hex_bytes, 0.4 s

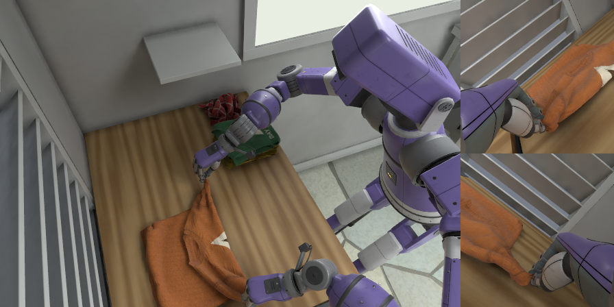R -93 965 669, -23 97 -9, -89 -25 -38, 0, tips 14 43 124, 22 53 127, 5 43 123, -13 47 122. L 57 966 282, -24 97 -2, 97 24 11, 0, tips 15 -42 125, 22 -55 127, 4 -49 124, -13 -47 122. Base. Camera 1823, 0 78 62, 100 0 0

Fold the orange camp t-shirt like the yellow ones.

80F61989592B807803FFF8008008008008008008008008008008008008719E189A6D67F982EFFF800800800800800800800800800800800800800800800
